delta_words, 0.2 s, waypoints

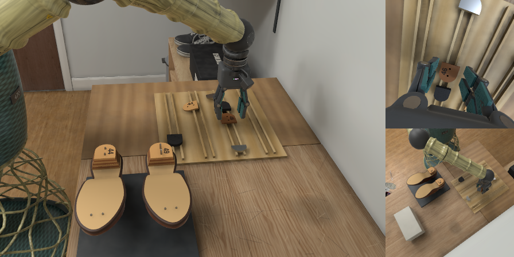R 127 597 944, 0 100 0, -99 0 -14, 57. Base. Camera 655, 2 58 82, 100 -3 0

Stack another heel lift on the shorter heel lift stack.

R down 11 away 2 tipaway 0 B500500500
